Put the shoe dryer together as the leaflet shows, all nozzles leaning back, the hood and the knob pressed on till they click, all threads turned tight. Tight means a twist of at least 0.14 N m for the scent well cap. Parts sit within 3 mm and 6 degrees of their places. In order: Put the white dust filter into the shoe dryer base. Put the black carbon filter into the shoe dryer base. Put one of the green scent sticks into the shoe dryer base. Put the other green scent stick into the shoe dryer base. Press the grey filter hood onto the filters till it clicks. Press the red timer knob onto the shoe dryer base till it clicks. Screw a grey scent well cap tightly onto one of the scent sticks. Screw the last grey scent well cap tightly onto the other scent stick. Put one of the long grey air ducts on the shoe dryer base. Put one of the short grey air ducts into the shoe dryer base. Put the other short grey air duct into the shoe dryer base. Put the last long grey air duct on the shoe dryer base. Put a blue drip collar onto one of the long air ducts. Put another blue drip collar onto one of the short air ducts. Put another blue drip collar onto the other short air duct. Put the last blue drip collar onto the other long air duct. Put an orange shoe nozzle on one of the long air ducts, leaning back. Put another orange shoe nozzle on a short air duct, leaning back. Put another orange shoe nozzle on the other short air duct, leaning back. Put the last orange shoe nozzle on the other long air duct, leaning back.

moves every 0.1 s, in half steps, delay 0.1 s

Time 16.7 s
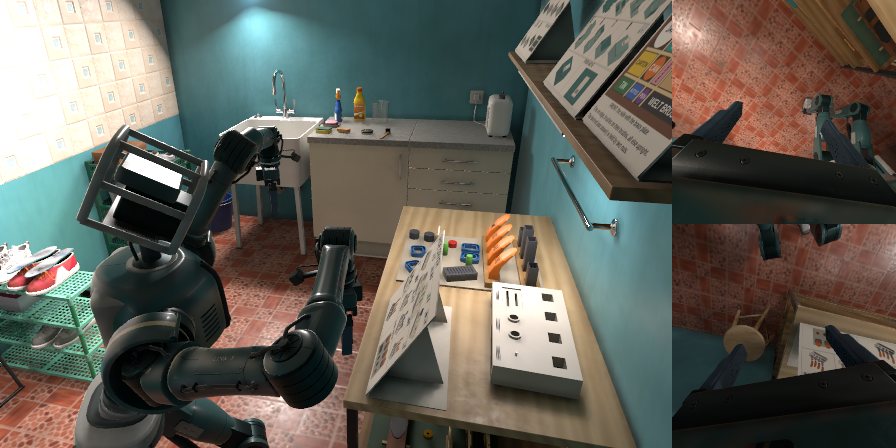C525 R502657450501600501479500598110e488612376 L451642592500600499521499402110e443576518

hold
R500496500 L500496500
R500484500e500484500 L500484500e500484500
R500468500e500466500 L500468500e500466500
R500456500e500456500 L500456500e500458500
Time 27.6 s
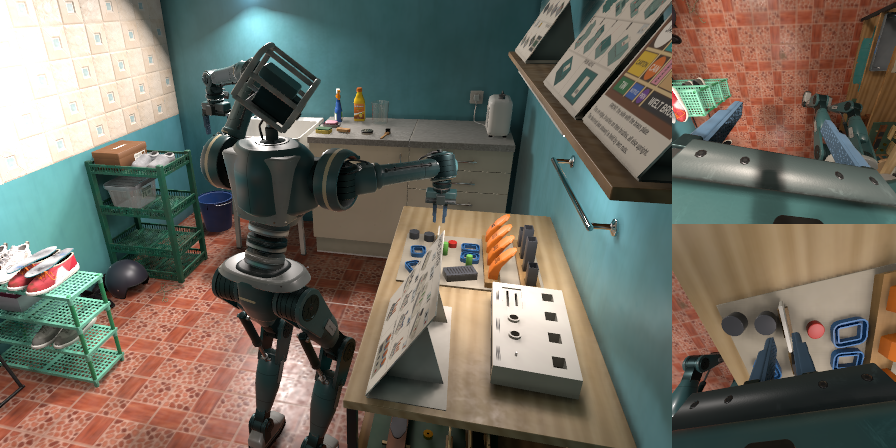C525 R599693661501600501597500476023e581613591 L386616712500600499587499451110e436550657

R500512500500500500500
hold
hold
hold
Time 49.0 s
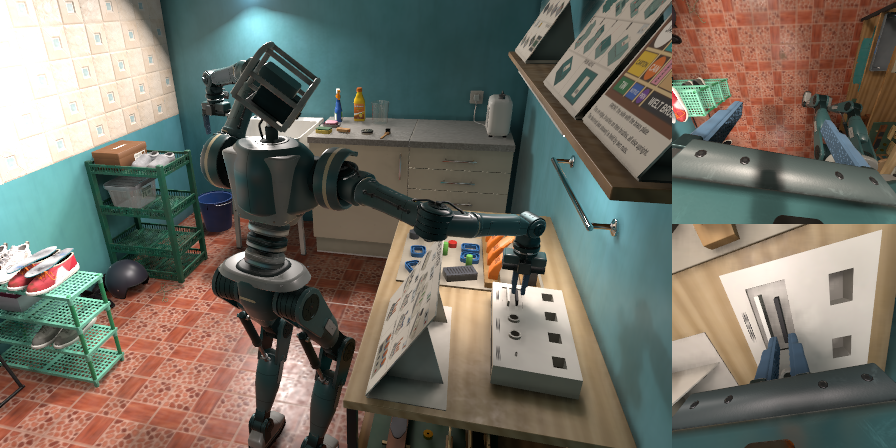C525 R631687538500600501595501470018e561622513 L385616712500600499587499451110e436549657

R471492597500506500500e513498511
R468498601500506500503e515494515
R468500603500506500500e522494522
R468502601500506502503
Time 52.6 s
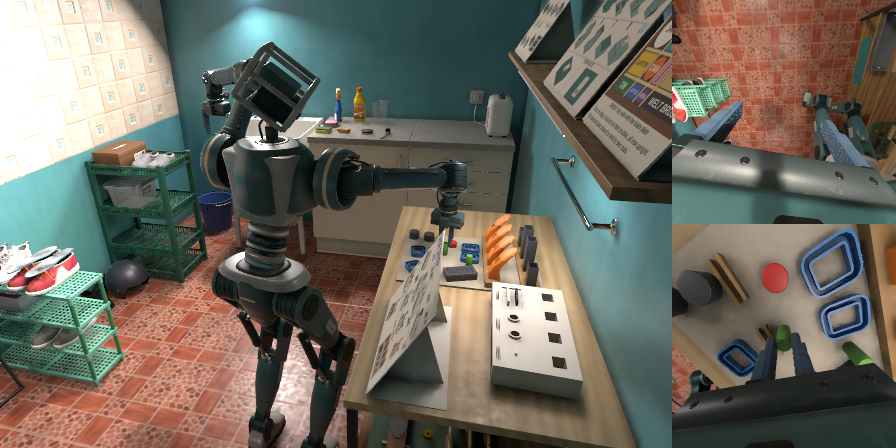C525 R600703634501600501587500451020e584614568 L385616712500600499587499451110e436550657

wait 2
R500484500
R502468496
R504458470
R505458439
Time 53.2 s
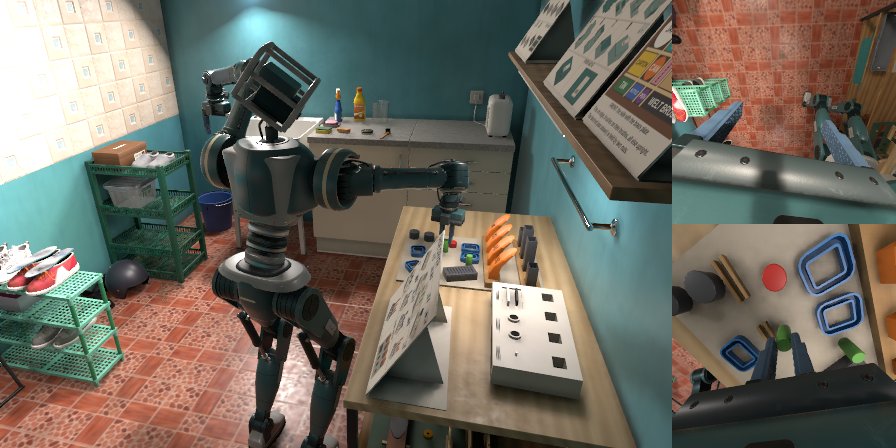C525 R601698633501600501587499451020e584613566 L386616712500600499587499451110e436550657

R509468415
R510482401
R510488397
R512488395
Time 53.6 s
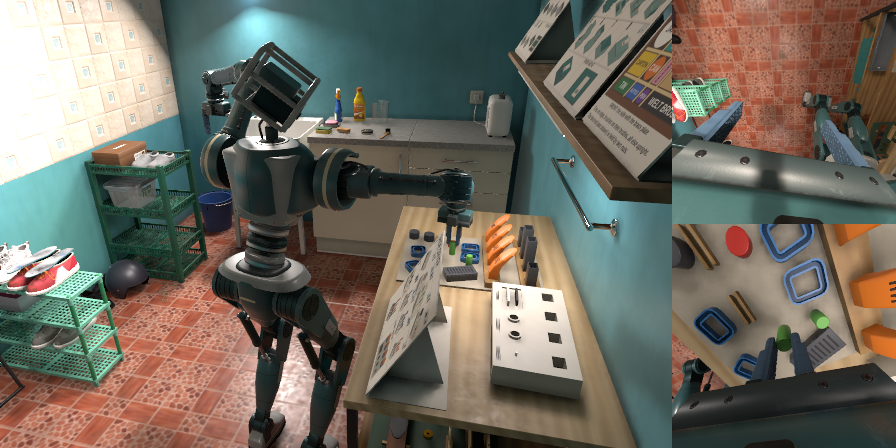C525 R603692611502600501587499451020e580614541 L386616712500600499587499451110e436550657

R512488395498502502500
R512488397
R512488395500502500500e446526420
R512488395e442528426
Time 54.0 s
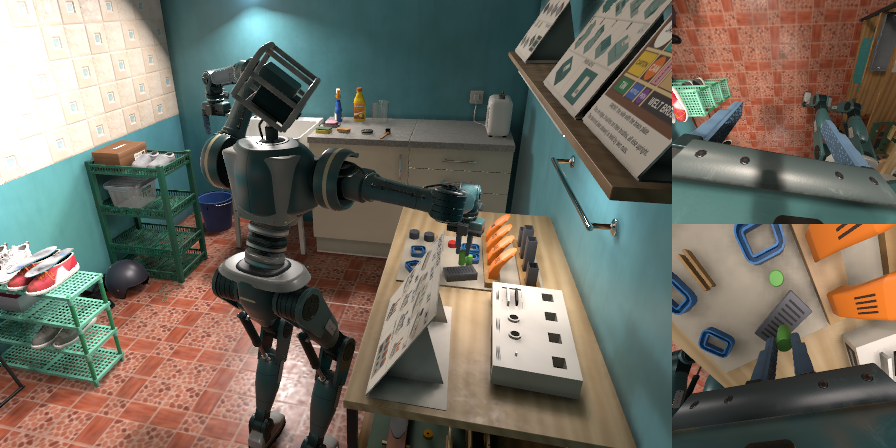C525 R606689590501600501587500450020e572617527 L386616712500600499587499451110e436550657

R510488397e443520436
R512486395e441518442
R514488397498502500500e446518454
R514488397
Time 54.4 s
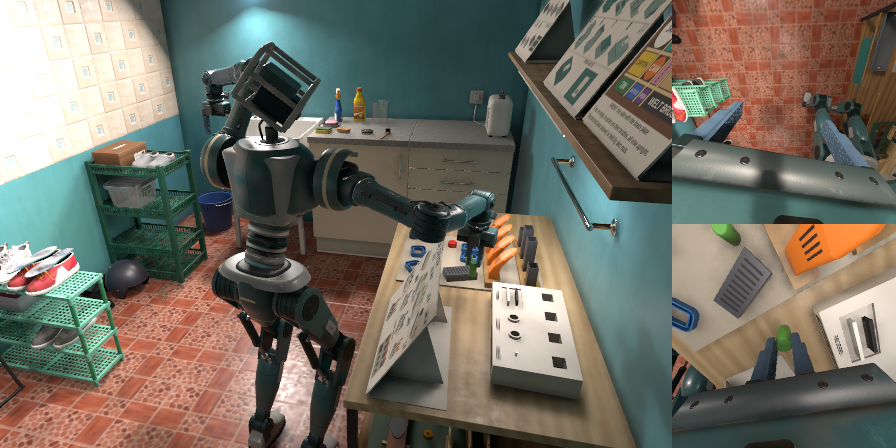C525 R609686563501600501586499449020e556623509 L385616712500600499587499451110e436550657

R512488395500502500500
R512488397
R514488397e462506477
R514488395e466504481
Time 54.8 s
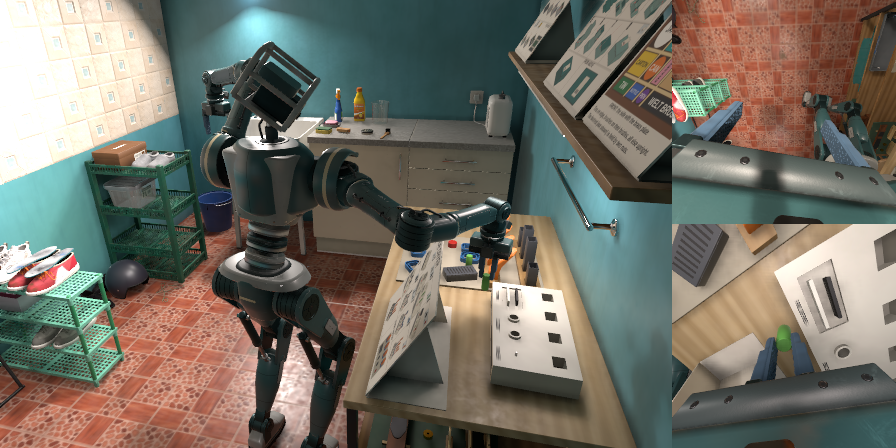C525 R612683540501600501586500448020e546624502 L385616712500600499587499451110e436549657

R512488395500502500500e471502484
R512486397e477498488
R514486395498502500500e483492491
R514488397e496492496
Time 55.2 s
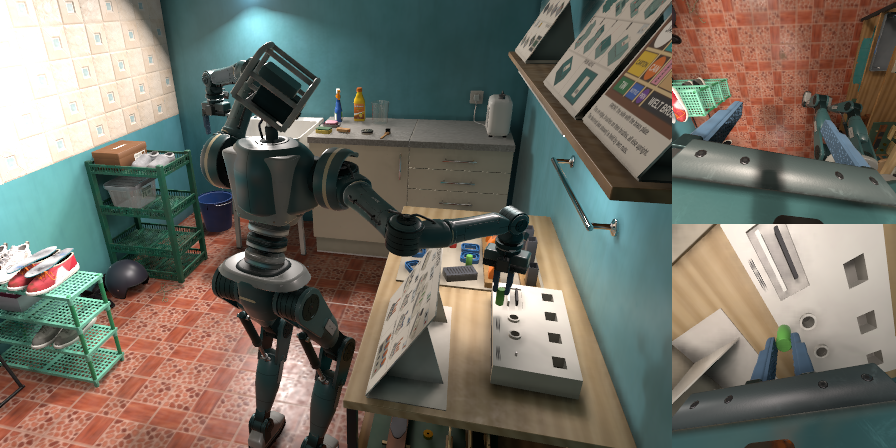C525 R615680516500600501585500447020e541623499 L385616712500600499587499451110e436550657

R512490403e496494498
R512494417498502498500e500494500
R508514445e502500502
R504534478e504512504
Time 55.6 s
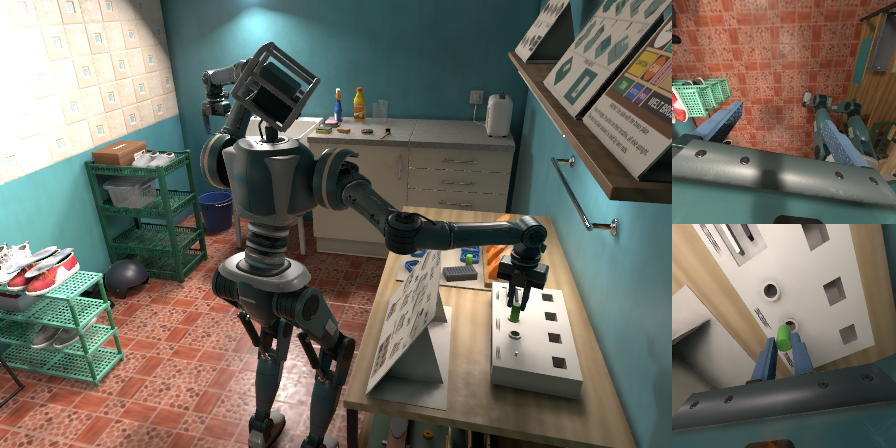C525 R617679499501600500584500447020e541622499 L385616712500600499587499451110e436550657

R502534494500500500500
R500524498
hold
hold
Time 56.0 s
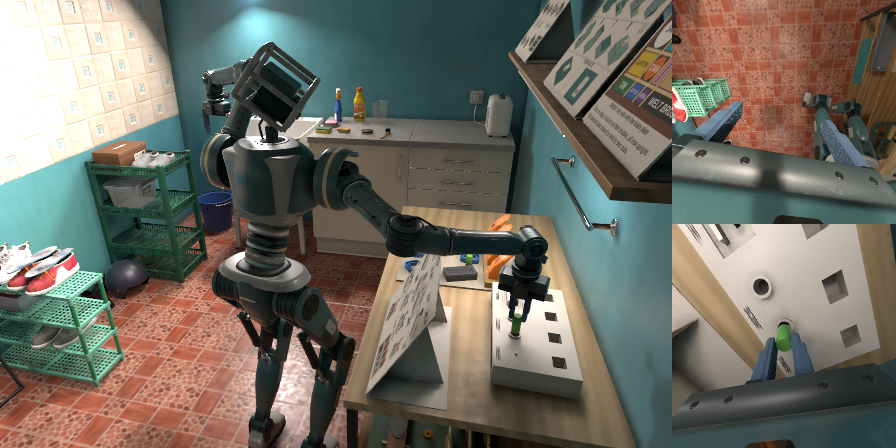C525 R617685497501600500585500447020e541625500 L386616712500600499587499451110e436549657

R500500502
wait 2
R500504500
R502508500
R502510500
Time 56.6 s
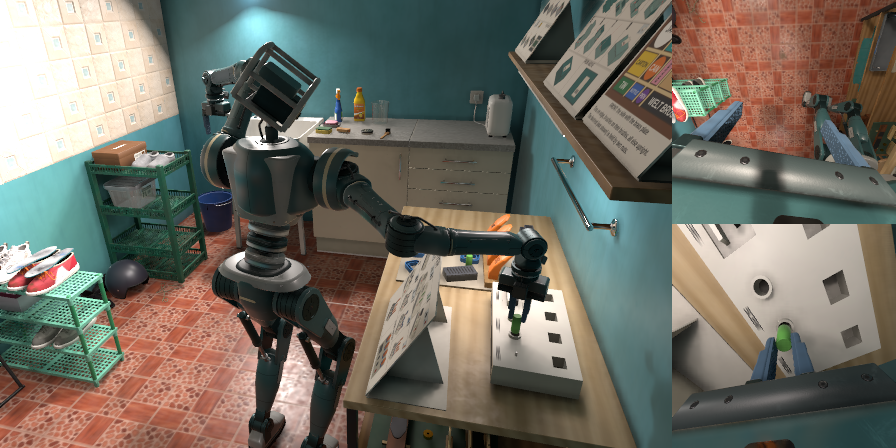C525 R617686497501600500585500447020e541625500 L385616712500600499587499451110e436549657

R500512500
R500512500
R500510498498500500500
R500510500
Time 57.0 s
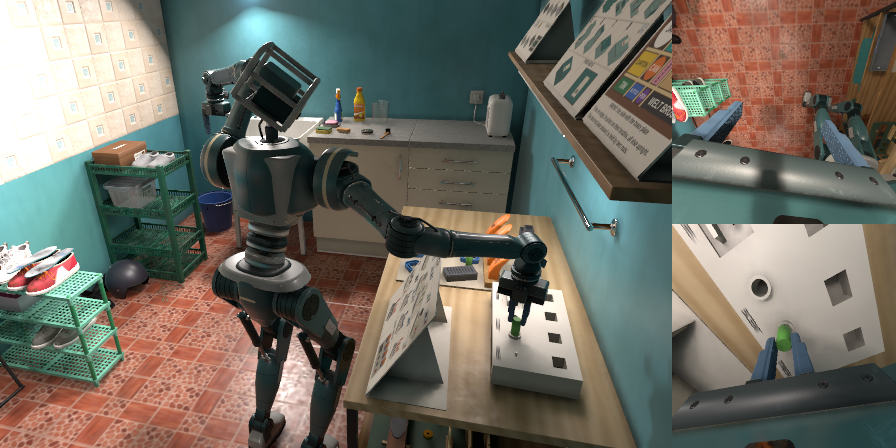C525 R617688497501600500585499447020e542625500 L386616712500600499587499451110e436549657

R500510500
R500510500
R500512500
R500512500
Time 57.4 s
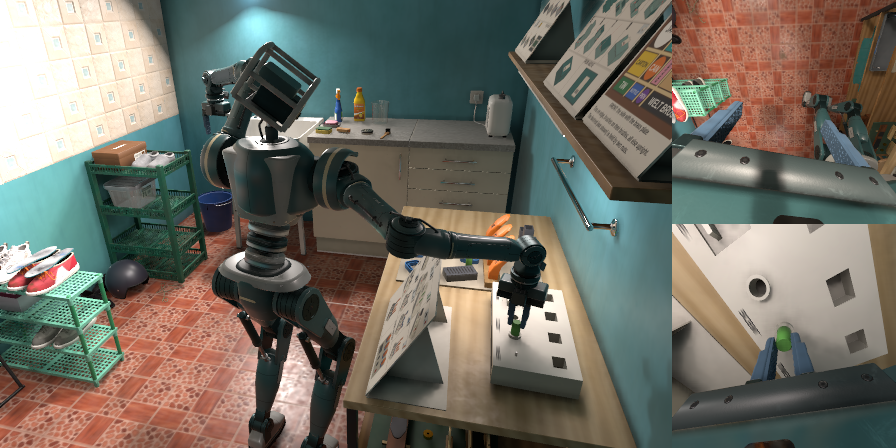C525 R617690497501600499585499447020e542626500 L386616712500600499587499451110e436549657

R500510500
R500510500
R500512500
R500512500
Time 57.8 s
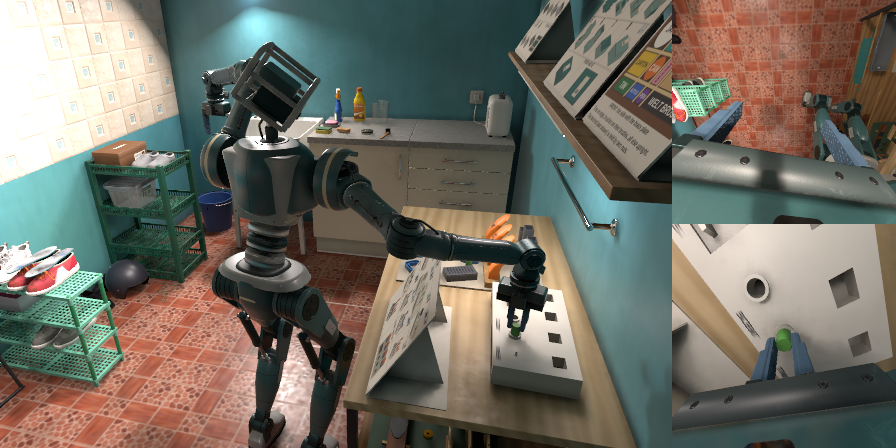C525 R617693497501600499585499447020e542627501 L386616712500600499587499451110e436549657

R500510500
R500510500
R500510500
R500510500
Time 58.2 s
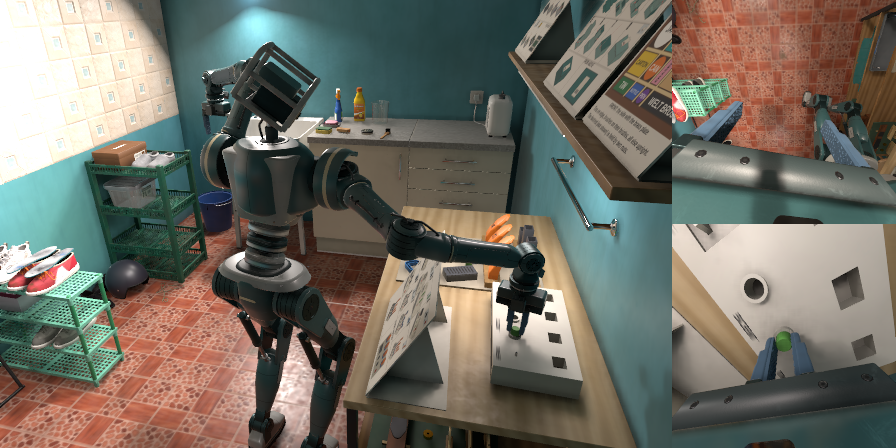C525 R617696497501600499585499447020e543628501 L386616712500600499587499451110e436549657

R500510500
hold
R500506500
hold
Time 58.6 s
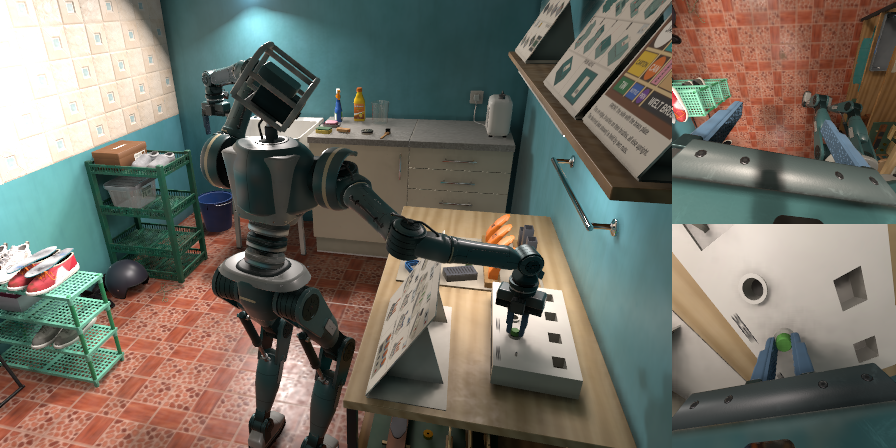C525 R617696497501600499585499447020e543628501 L385616712500600499587499451110e436549657

hold
R500502500
hold
hold
hold
R500500500
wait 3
R500500500500500500510
hold
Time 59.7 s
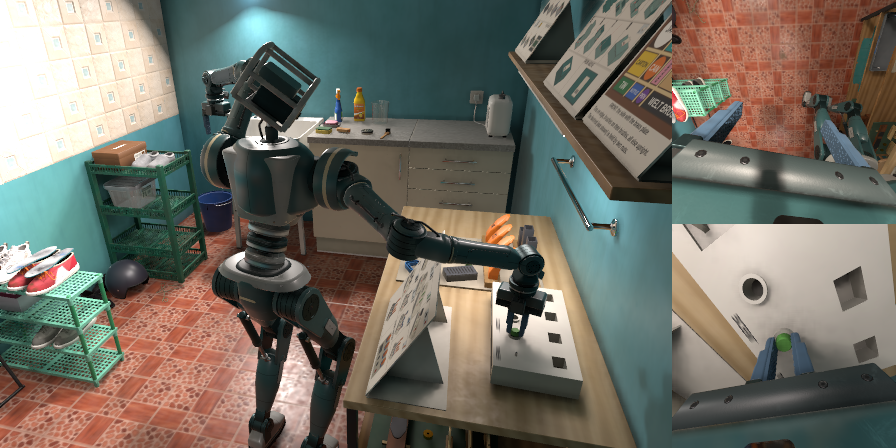C525 R617696497501600499585499447020e543628501 L385616712500600499587499451110e436549657

hold
hold
R500498500
R500488500
R500476504
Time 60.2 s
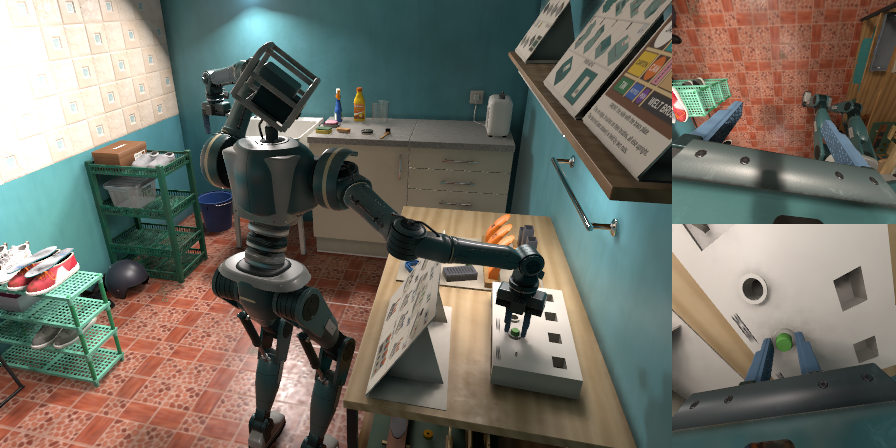C525 R617696497501600499585499447030e543628501 L386616712500600499587499451110e436549657

R500462522
R500458548500502500500
R500474578500504500500e500496500
R499494596502506500503e508508505
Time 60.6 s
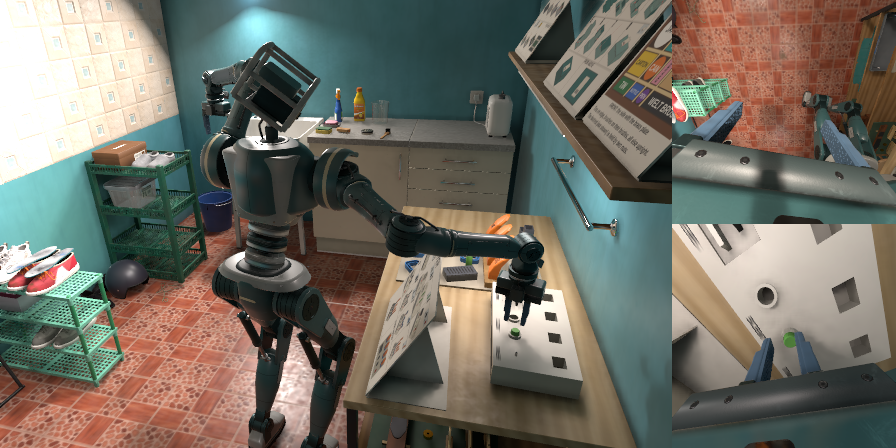C525 R617688505501600499584499446030e542625500 L385616712500600499587499451110e436549657

R500502606502506502500e519504511
R498502606500506502500e527496514
R498502606500506500500e531498518
R498502606500506500500e534500521
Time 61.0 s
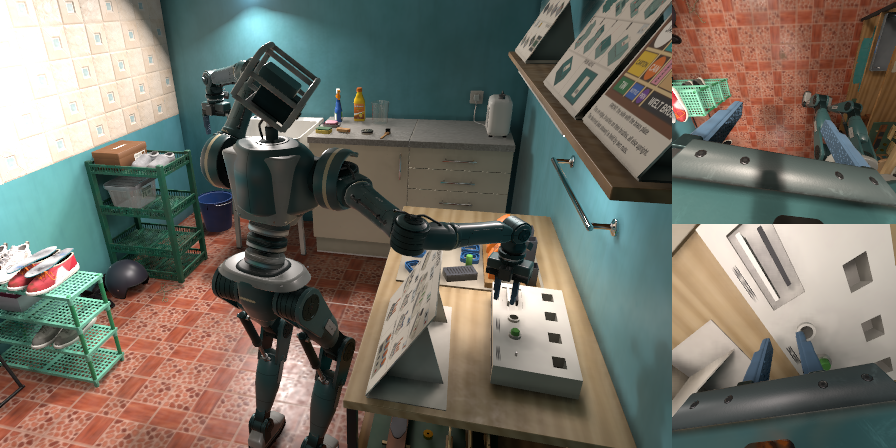C525 R617688528501600499581499442033e547625503 L386616712500600499587499451110e436550657

R500502606e540498527
R500502604502506502503e545492531
R500502604502506502500e547494536
R498502604500506500500e549490540
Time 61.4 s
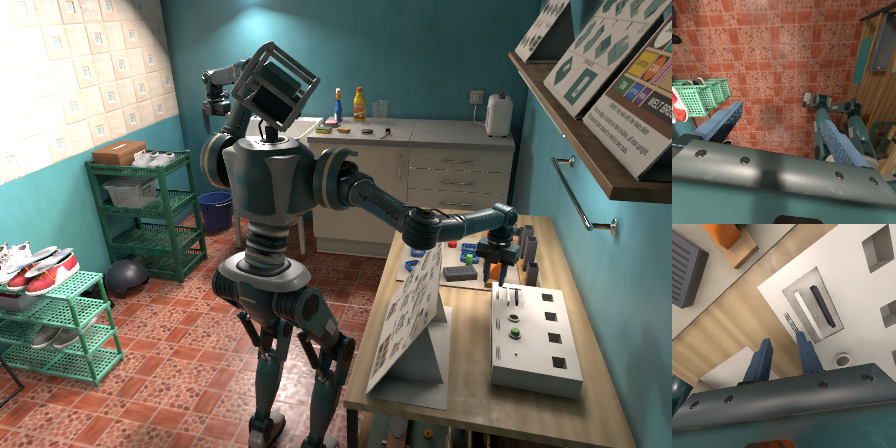C525 R617689549501600500579499439036e554624508 L386616712500600499587499451110e436549657

R500500604500506500500e552482546
R500500602500506500500e552486554
R500500604500506500500
R500502606502506500500
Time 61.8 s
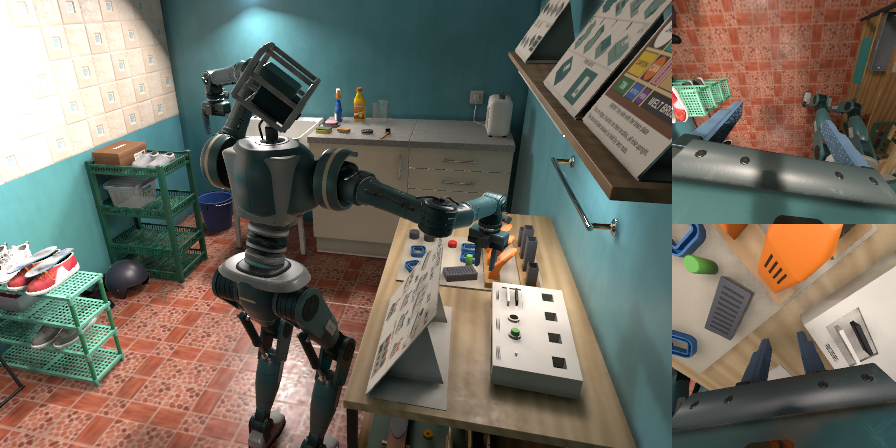C525 R617689575500600500576499435036e569619522 L386616712500600499587499451110e436549657

R500502604502506500500
R500502602500504500500
R500502598500504500500
R501506586502504500500
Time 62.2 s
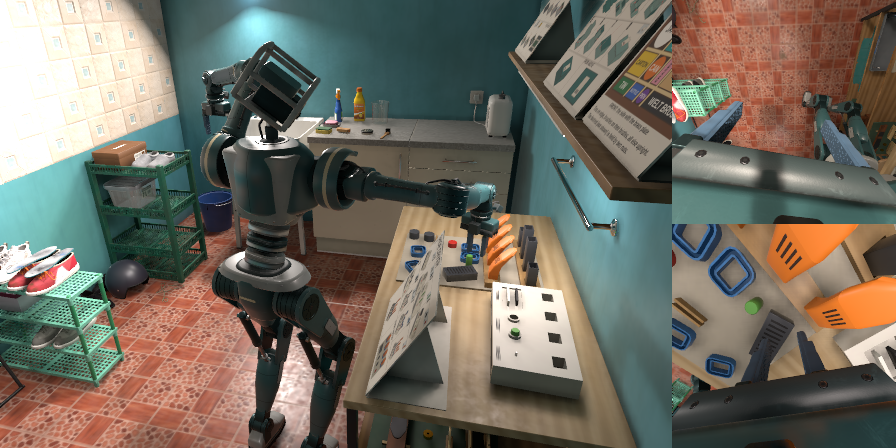C525 R617690599500600500573500432036e579613539 L386616712500600499587499451110e436549657

R500522556502504500500
R500536524
R500534506
R500522502
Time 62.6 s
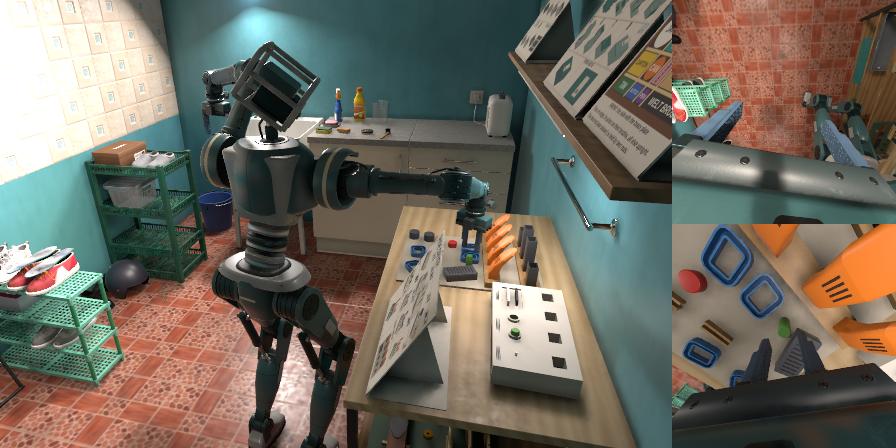C525 R616695609500600501572500430036e582613548 L386616712500600499587499451110e436549657

hold
hold
R502502498
R502514498498500498500
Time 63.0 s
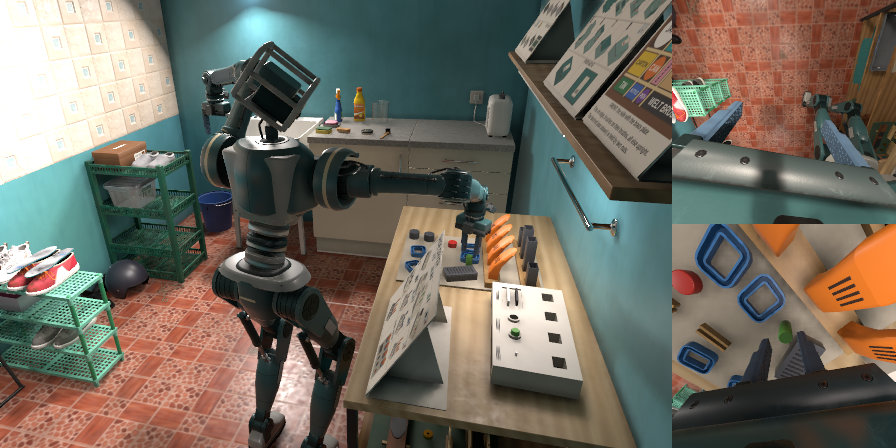C525 R616697609500600501572500431036e582613548 L385616712500600499587499451110e436549657

R500526496
R500526498
R500520498
R500510500
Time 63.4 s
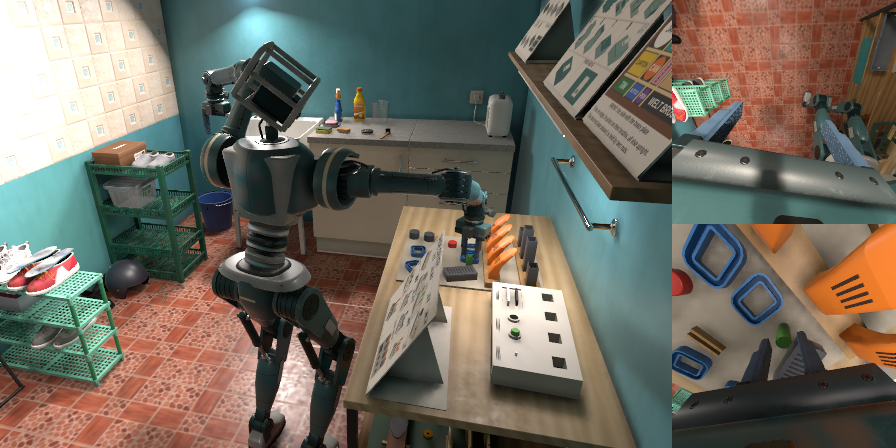C525 R617702609501600500572499431036e582614550 L386616712500600499587499451110e436549657

hold
hold
R500500500500500500464
hold
hold
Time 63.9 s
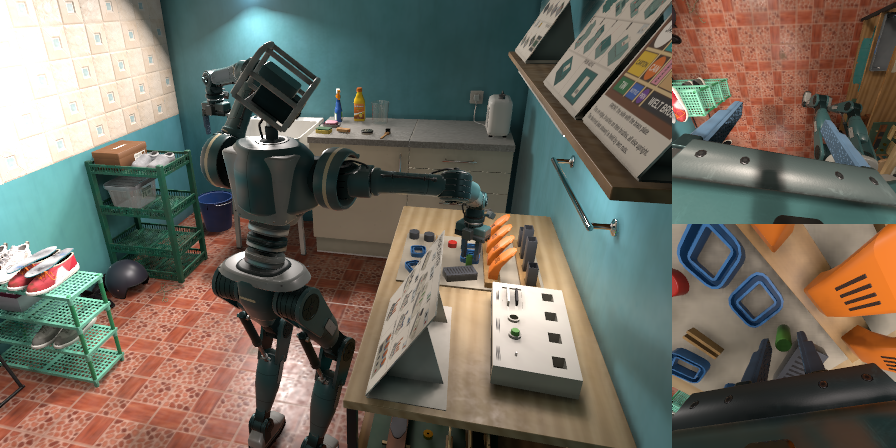C525 R617703609501600500572499431031e582614551 L386616712500600499587499451110e436549657

hold
hold
hold
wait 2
R500486500
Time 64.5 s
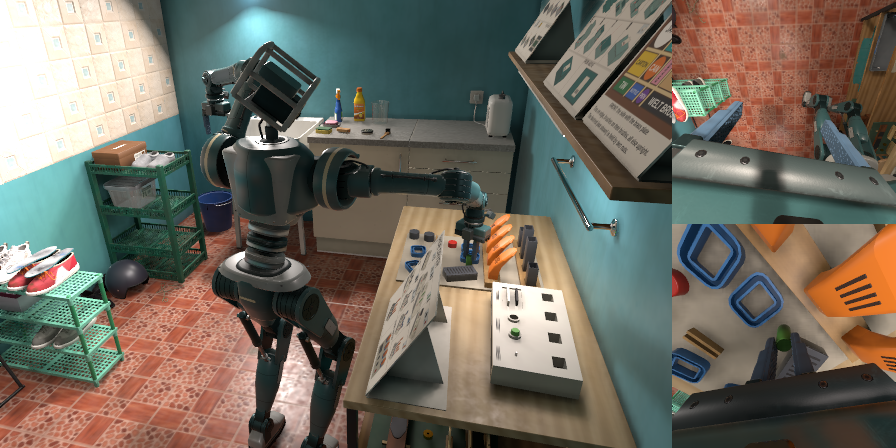C525 R617703609501600500572499431020e582614551 L386616712500600499587499451110e436549657

R500468498
R501446486
R503434466
R503452436
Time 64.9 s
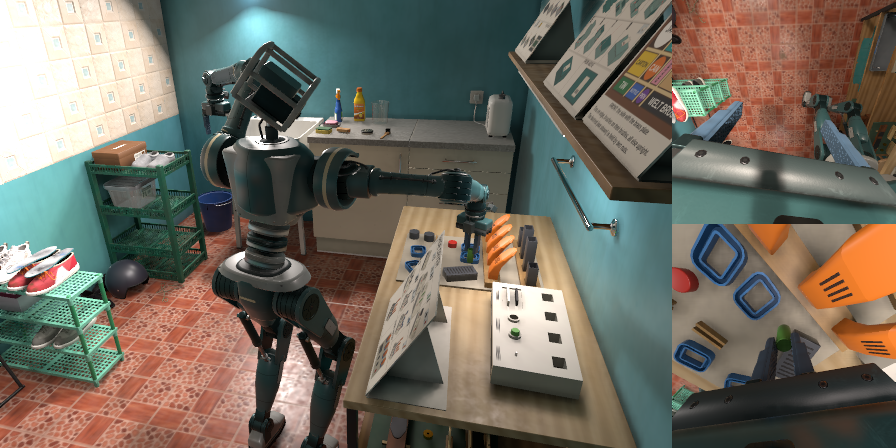C525 R617694606501600500572499430020e581613546 L386616712500600499587499451110e436549657

R503476409
R506486397500502500500
R506488397
R506486397498502502500
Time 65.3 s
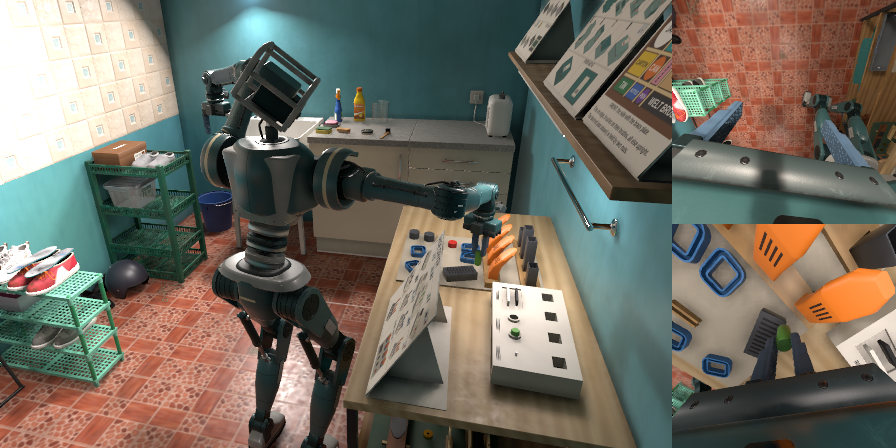C525 R618687584501600500571499430020e571617526 L386616712500600499587499451110e436549657

R504486399498502502500e455522443
R506488399500502500500e452526446
R506488399500502500500
R506486397
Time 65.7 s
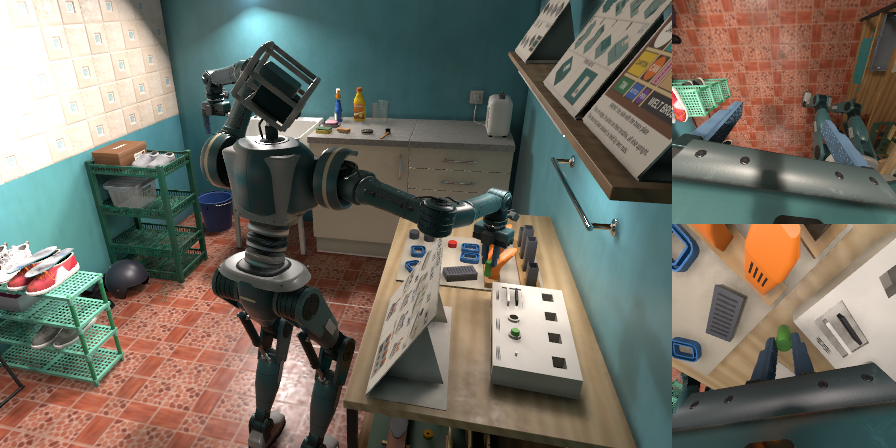C525 R620685564501600500570500429020e564621516 L386616712500600499587499451110e436549657

R506486397498502500500
R506488399e464510471
R506488397500502500500e466512475
R506486399500502500500e470504478
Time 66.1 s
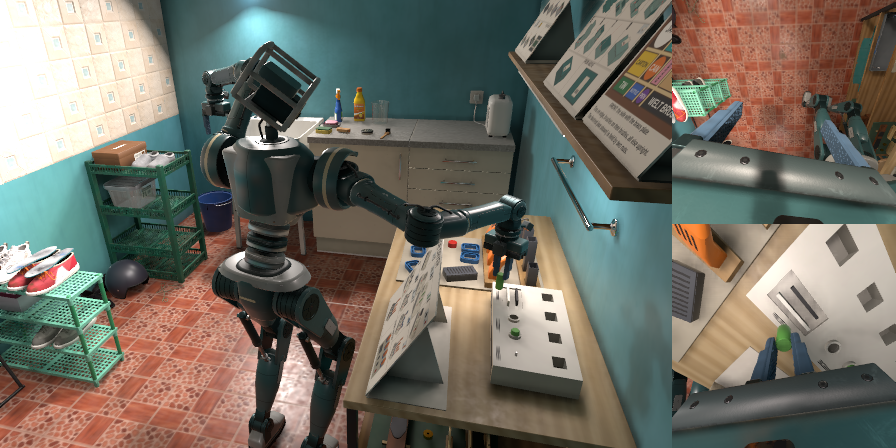C525 R621682541500600500569499428020e554623508 L386616712500600499587499451110e436549657

R506486401e479496484
R507490407498502500500e485498489
R506496421
R502516452500502500500
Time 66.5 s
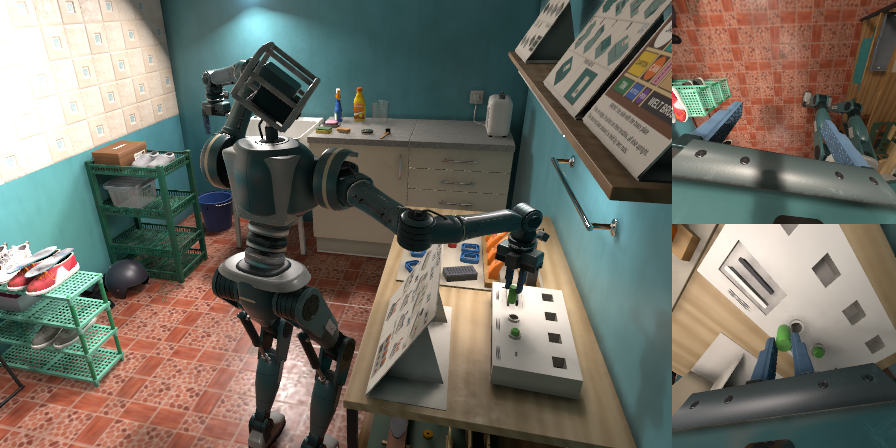C525 R622679517500600499568500427020e548623503 L385616712500600499587499451110e436550657

R501534482
R502532496
R502520500
R500510500
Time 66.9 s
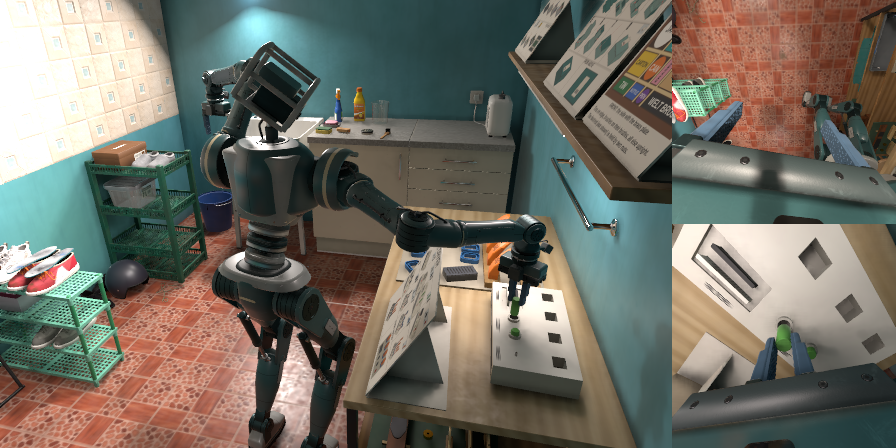C525 R623685515500600499568500426020e548624503 L386616712500600499587499451110e436550657

hold
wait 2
R500502502
R500506502
R502510502500498498500
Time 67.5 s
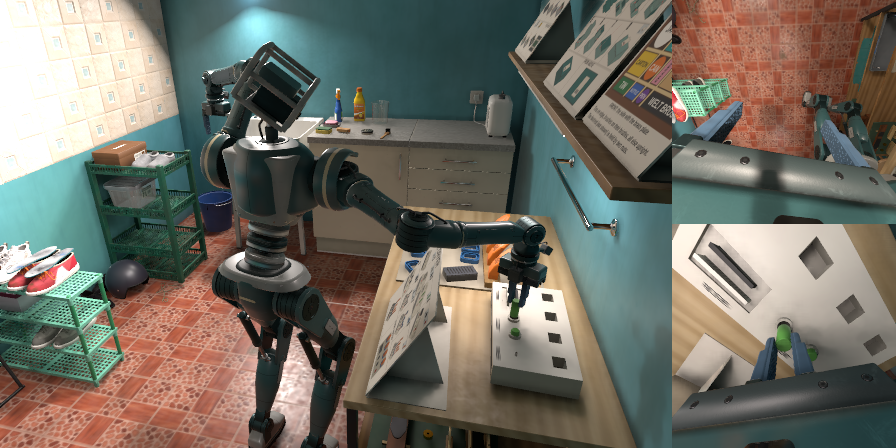C525 R622686515500600499568500426020e548624504 L385616712500600499587499451110e436550657

R502510502
R500510500
R500510500
R500510500
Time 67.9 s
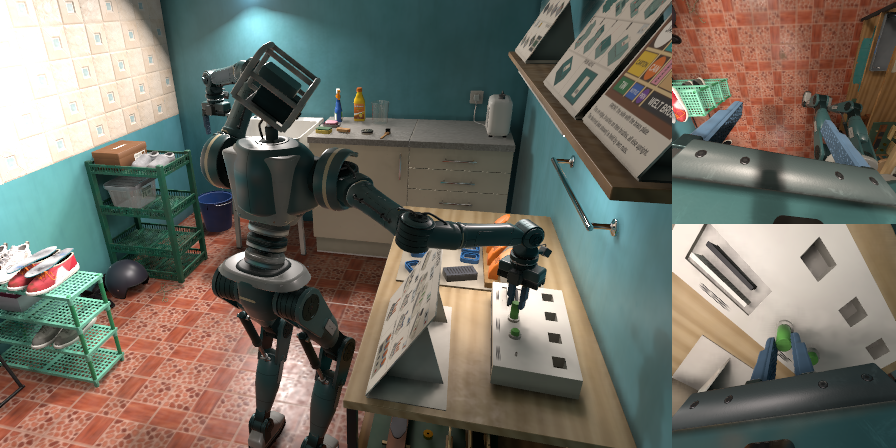C525 R623688515501600499568499427020e548624504 L386616712500600499587499451110e436550657

R500510500
R500510500e500510502
R500512500
R498512500
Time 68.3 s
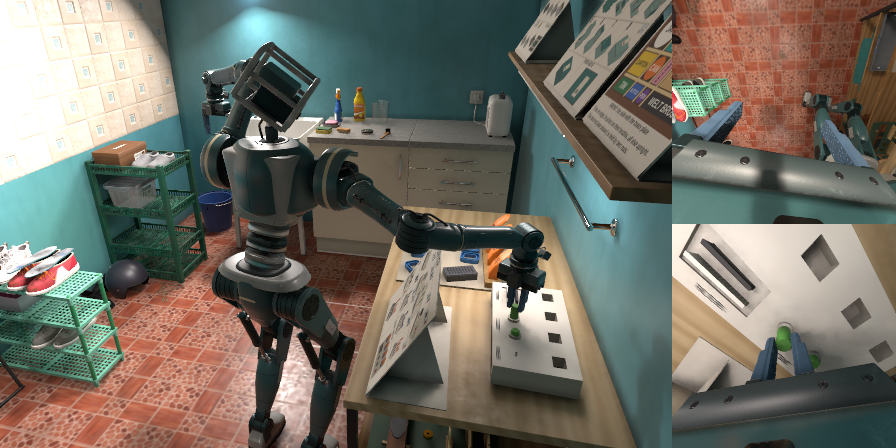C525 R623691515501600499568499427020e548626504 L385616712500600499587499451110e436549657

R498510500
R500510500
R500510500
R500510500
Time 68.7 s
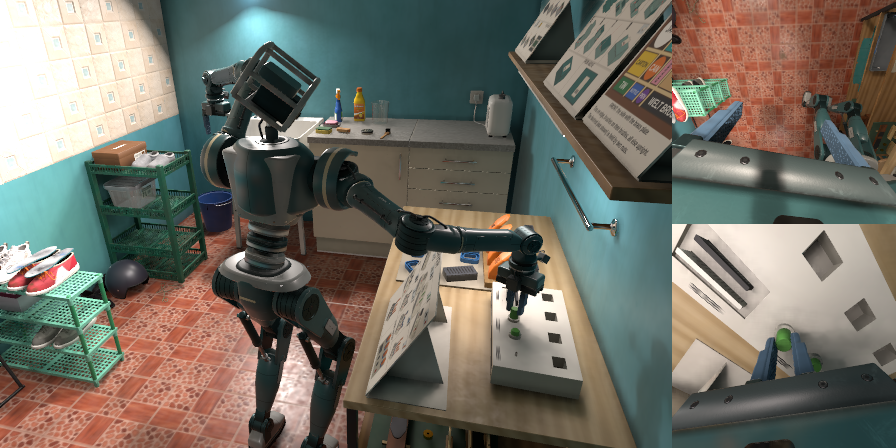C525 R623693515501600499568499427020e548626504 L386616712500600499587499451110e436549657

R500510500
R500510500
R500510500
R500510500
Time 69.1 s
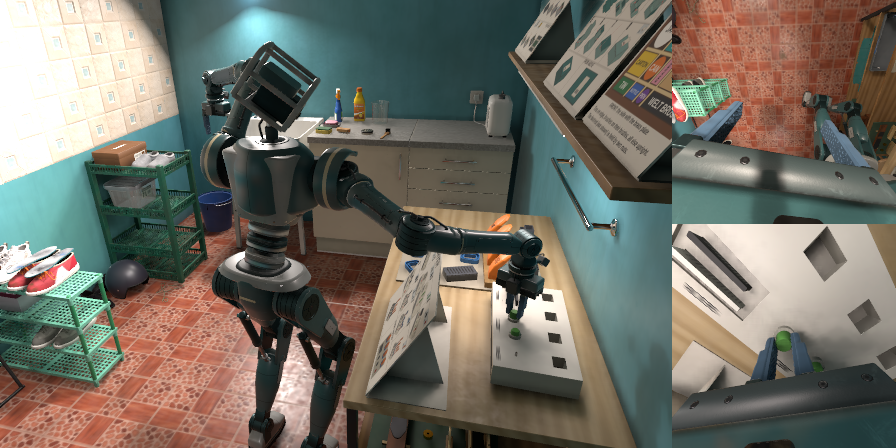C525 R623695515501600499568499427020e549627504 L386616712500600499587499451110e436549657

R500512500
R500508500
R500506500
hold
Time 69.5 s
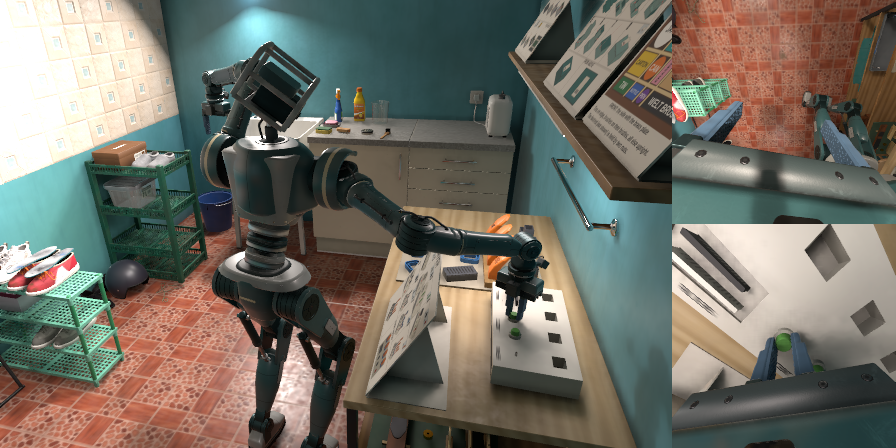C525 R623697515501600499568499427020e549627505 L385616712500600499587499451110e436549657

hold
R500502500
hold
hold
hold
R500500500
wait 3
R500500500500500500510
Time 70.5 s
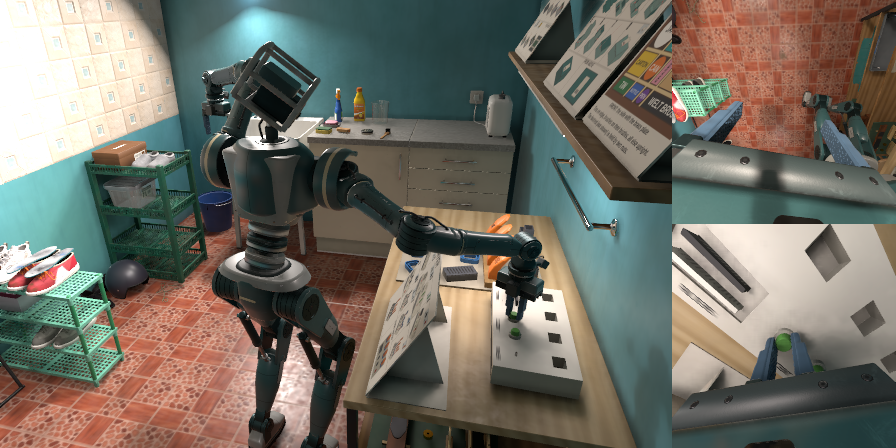C525 R623697515501600499568499427020e549627505 L385616712500600499587499451110e436549657

hold
hold
hold
R500498500
R500488500
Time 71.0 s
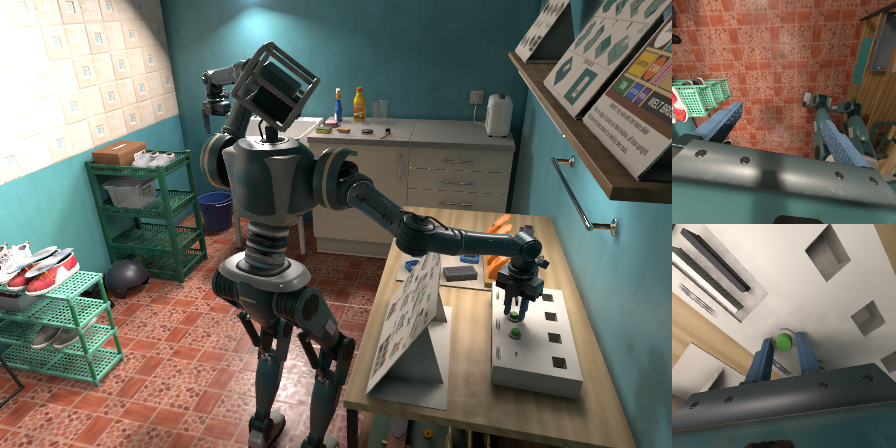C525 R623697515501600499568499427030e549627505 L386616712500600499587499451110e436549657

R498476502
R495462516500504500503
R493454535500508500509
R487470563500516502500e500498500
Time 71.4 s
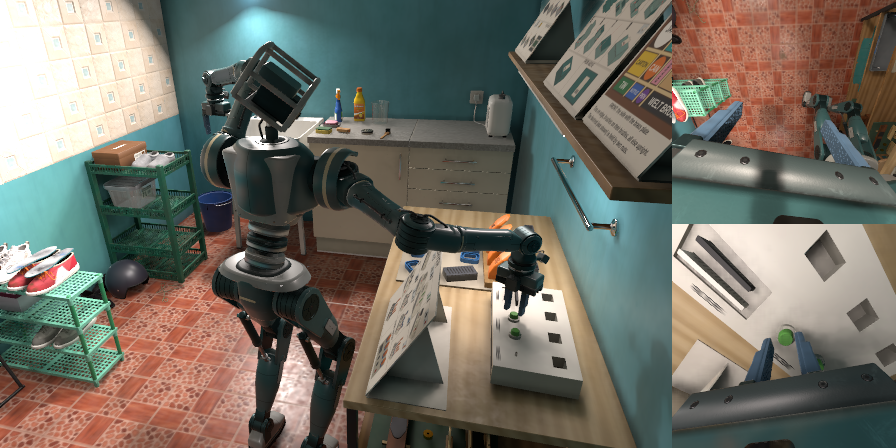C525 R622691517501600499567499426033e548625504 L386616712500600499587499451110e436549657

R481490588500522502506e508502505
R482496598500522500500e513504509
R479496596500522502506
R478498598500524502500
